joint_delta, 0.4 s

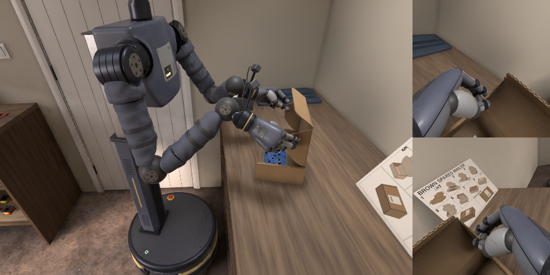R joints 7 9 -17 126 -22 -73 99, 559 -173 1039, 74 41 -53, 49 -87 1, 0, tips 17 37 124, 24 54 126, 6 51 125, -10 43 56, -22 42 51. L joints 25 13 -50 117 -30 -91 126, 561 53 1037, 75 -40 -52, -48 -88 -1, 1, tips 18 -38 125, 25 -56 127, 7 -53 125, -10 -43 56, -22 -41 51. Torso joints 771. Base. Camera 442 -782 1439, -20 81 -55, 98 21 -5

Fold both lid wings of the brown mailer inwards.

R485526409495400468631499t500517493i498489496m500494497r500500500l501499501 L469476462485431485551499t495482493i497513495m499507496r500500500l501501501 B500500500
